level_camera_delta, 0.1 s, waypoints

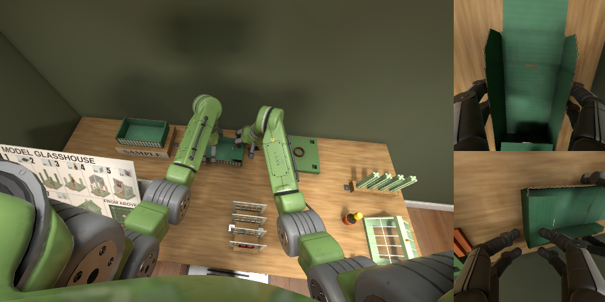R 76 716 446, -19 94 28, -96 -24 15, 29, tips 18 -22 147, 18 23 147, -18 22 147, -18 -22 147. L -63 754 444, 0 100 0, 13 0 99, 111, tips 19 62 147, 18 -64 147, -18 -65 147, -18 66 147. Base. Head 8 60. Camera 1561, 0 87 50, 100 0 0

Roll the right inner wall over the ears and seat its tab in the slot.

R492510500519505485502i500501501m500500501r500500500 L500500500500501500499t500500500i500502501m500500500r500500500 B500500500 E500499
